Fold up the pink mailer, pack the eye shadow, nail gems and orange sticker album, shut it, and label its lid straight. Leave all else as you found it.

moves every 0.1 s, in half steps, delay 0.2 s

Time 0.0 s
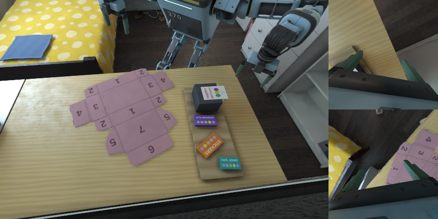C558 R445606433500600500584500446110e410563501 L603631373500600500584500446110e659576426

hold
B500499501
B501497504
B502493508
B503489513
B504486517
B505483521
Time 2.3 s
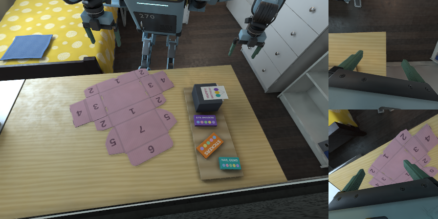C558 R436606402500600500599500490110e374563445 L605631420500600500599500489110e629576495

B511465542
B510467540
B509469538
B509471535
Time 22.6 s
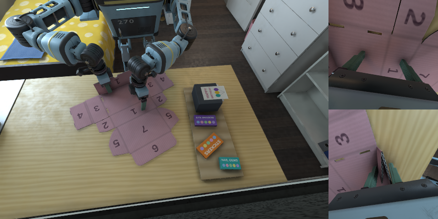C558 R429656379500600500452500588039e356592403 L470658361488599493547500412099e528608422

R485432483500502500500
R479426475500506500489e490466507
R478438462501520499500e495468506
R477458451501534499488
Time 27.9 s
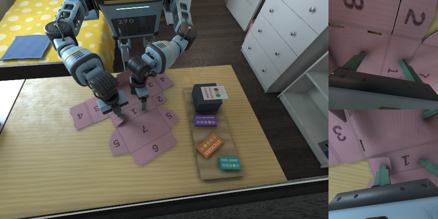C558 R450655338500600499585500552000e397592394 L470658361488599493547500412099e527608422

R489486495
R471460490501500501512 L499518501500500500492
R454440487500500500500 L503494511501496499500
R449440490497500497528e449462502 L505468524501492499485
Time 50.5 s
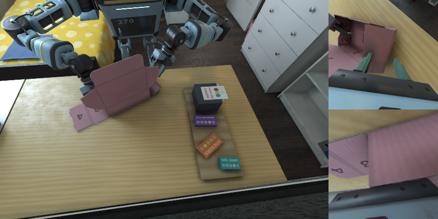C558 R430656351530583452585501553003e345597410 L486642390451582469569558543059e577613448

L461496474493498493500
L467498480487494488500
L477504487488492478500
L486510492489492471500
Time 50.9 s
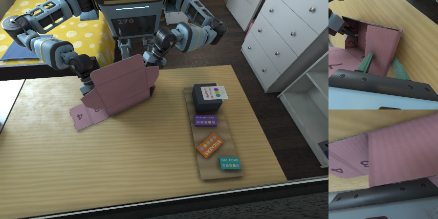C558 R430656351530583452585501553003e345597410 L476641383452581467570558542056e568612439

L493518496492492465500
L499524499495490465496
L501528499496490463500
L504530498500492462492e448476470
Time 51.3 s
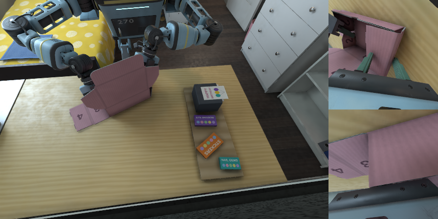C558 R430656351530583452584500554003e345597410 L472642381471586457578547542056e559608432

L506536497503492462500e444478472
L507536496503492462495
L508536497503490462500
L511536500503490462492
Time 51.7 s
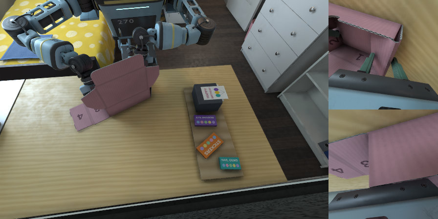C558 R430656351530583452584501554003e345597410 L472648381501589454585523548044e545602425

L516530501505492463500
L518522501505492469485
L519514504505494480500
L520506505504496490486
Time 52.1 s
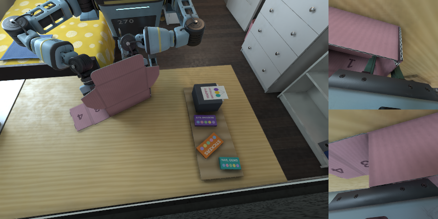C558 R430656351530583452585501553003e345597410 L474653381528586456585500553029e534602422

L519502507e506486500
L516500504e508478500
hold
L510504501
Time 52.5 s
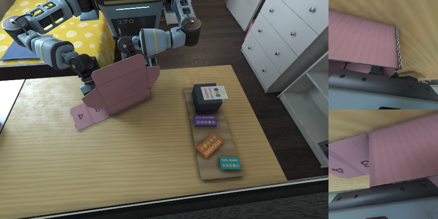C558 R431656351530583452584500554003e346597410 L476654383532585458584495554015e534599422

L510512501e496496499
L510518501e496492499
L508516500
hold
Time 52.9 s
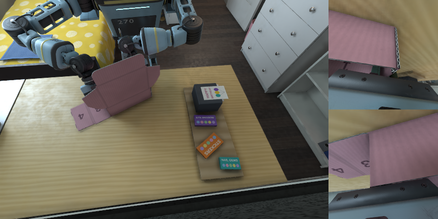C558 R431656351530583452585501553003e346597410 L477654383532585458584495554013e534598422

L508516500503498494490
hold
hold
L508514500503498494504
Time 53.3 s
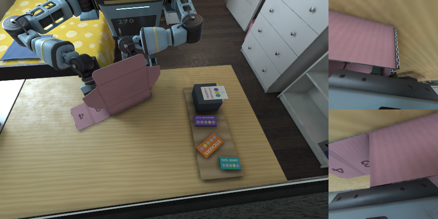C558 R431656351530583452584501553003e346597410 L477654383532585458584495554012e534597422

hold
hold
hold
L507514498
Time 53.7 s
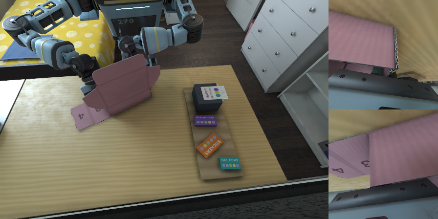C558 R431656351530583452585501553003e346597410 L477654383531585458584496554011e535597422

hold
L507514498503496494510
L507516498503496494503
hold
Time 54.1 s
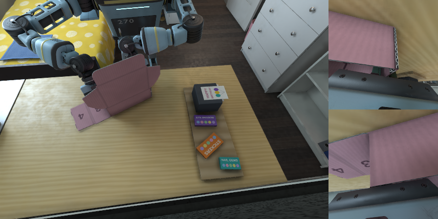C558 R431656351530583452585501553003e346597410 L477654383532585458584495554011e534597422

L506520497
R496516499 L506528497
R496510499 L506534497
R496504499501500499519 L506540497
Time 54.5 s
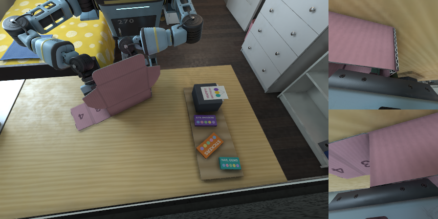C558 R431656351530583452584501553003e346597410 L477655383532585459584494554015e534598422

hold
R499504499 L507536496498498493500
hold
hold
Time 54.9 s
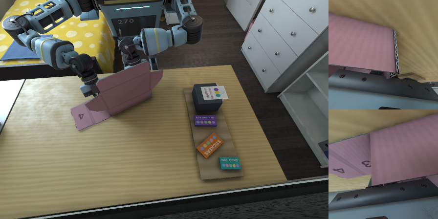C558 R430656351530583452585500553022e345597410 L477656383531586460584495554014e534599422

hold
hold
hold
hold
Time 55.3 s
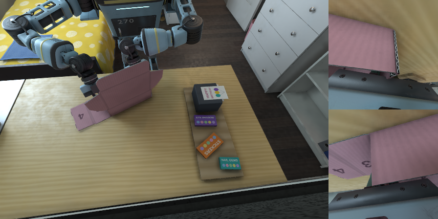C558 R430656351530583453584500554022e345597410 L477656383531587461584495554014e534599422

hold
hold
hold
hold
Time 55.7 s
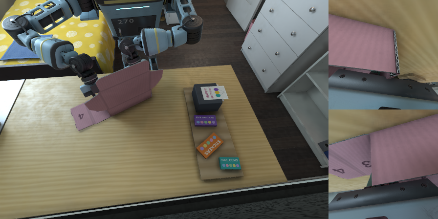C558 R430656351530583453585500553022e345597410 L477656383531587461584494554014e534599422

hold
hold
hold
R497480503510500507500 L508528491493498493500
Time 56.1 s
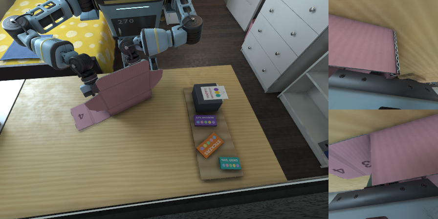C558 R430656351530583453584500553022e345597410 L477656383531587461584494554014e534599422

R493456507520500514500 L508524488493500496500
R490438507530502520500e531446479 L508522488
R485434505539502523489e538440478 L511520488
R470440491539500523500 L510520490
